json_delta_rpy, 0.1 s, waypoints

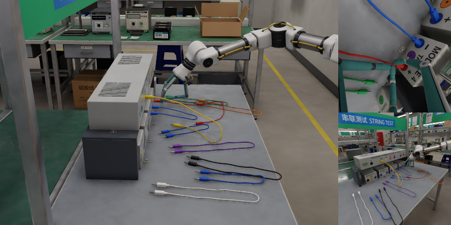R 841 -475 817, 57 1 -82, 82 0 57, 8, tips 0 -16 168, 8 -2 195, -6 -3 196. Base. Camera 736 1152 1460, 4 -92 -40, -100 -4 0

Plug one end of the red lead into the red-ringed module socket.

{"arm": {"position": {"x": 23.5, "y": 2.5, "z": 5.4}, "rotation": {"roll": -0.7, "pitch": -0.1, "yaw": -0.5}, "grip": 0.02, "thumb": {"thumb_x": 0.0, "thumb_y": 0.2, "thumb_z": 0.2}, "index": {"index_x": -11.4, "index_y": 2.3, "index_z": -2.9}, "middle": {"middle_x": 10.4, "middle_y": 0.9, "middle_z": -3.6}}, "base": {"forward": 0.1, "left": 0.1, "turn_left": 0.0}}
